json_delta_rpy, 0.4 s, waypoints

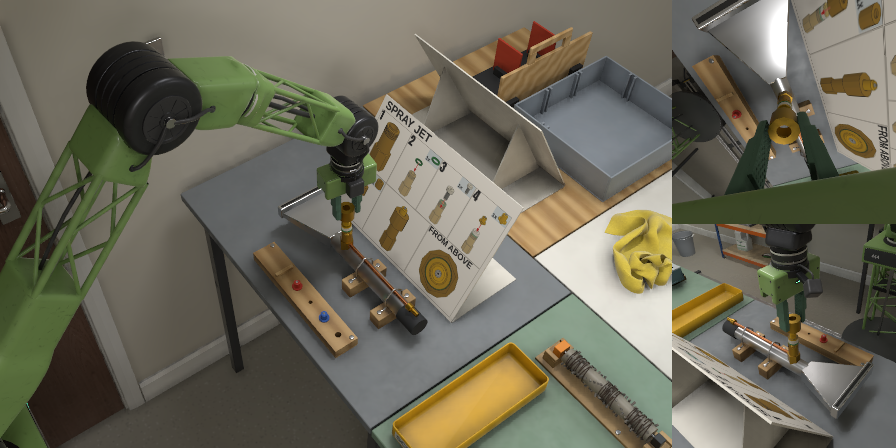R 895 64 991, 0 0 -100, 99 -14 0, 34. Base. Camera 242 -821 2232, 38 53 -76, 81 -58 0

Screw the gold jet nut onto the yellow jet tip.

{"arm": {"position": {"x": 0.8, "y": -0.3, "z": -2.3}, "rotation": {"roll": -0.1, "pitch": -0.1, "yaw": -0.1}, "grip": 0.00}, "base": {"forward": 0.1, "left": 0.0, "turn_left": 0.0}}
